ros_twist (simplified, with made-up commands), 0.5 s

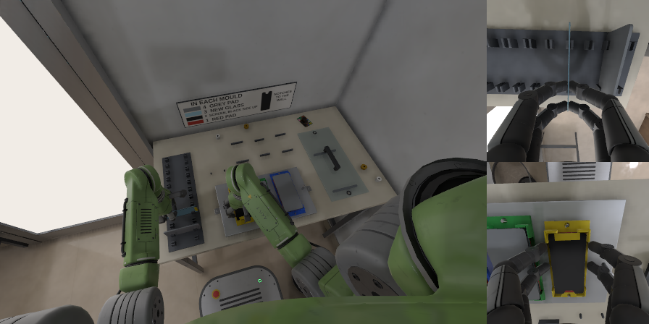R 377 -87 27, 0 0 -100, 1 100 0, 63, tips 18 -39 147, 18 39 147, -18 39 147, -18 -39 146. L 420 178 54, 0 0 -100, -100 1 0, 0, tips 18 6 144, 18 -5 143, -18 -5 143, -18 6 143. Base. Head -15 58. Camera 99 -17 822, 51 -14 -85, -26 -97 0

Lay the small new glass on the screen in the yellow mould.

right_twist: {linear: {x: 0.025, y: 0.000, z: 0.062}, angular: {x: -0.25, y: -0.44, z: 0.52}}
right_gripper: {position: 0.066}
right_thumb: {thumb_x: 0.000, thumb_y: -0.003, thumb_z: 0.000}
right_index: {index_x: 0.000, index_y: 0.003, index_z: 0.000}
right_middle: {middle_x: 0.000, middle_y: 0.003, middle_z: 0.000}
right_ring: {ring_x: 0.000, ring_y: -0.007, ring_z: 0.000}
left_twist: {linear: {x: 0.017, y: -0.016, z: 0.112}, angular: {x: 0.03, y: 0.05, z: -0.05}}
left_gripper: {position: 0.000}
left_thumb: {thumb_x: 0.000, thumb_y: 0.000, thumb_z: 0.000}
left_index: {index_x: 0.000, index_y: 0.000, index_z: 0.000}
left_middle: {middle_x: 0.000, middle_y: 0.000, middle_z: 0.000}
left_ring: {ring_x: 0.000, ring_y: 0.000, ring_z: 0.000}
cmd_vel: {linear: {x: 0.000, y: 0.000}, angular: {z: 0.000}}
head: {pan: 0.00, tilt: 0.00}
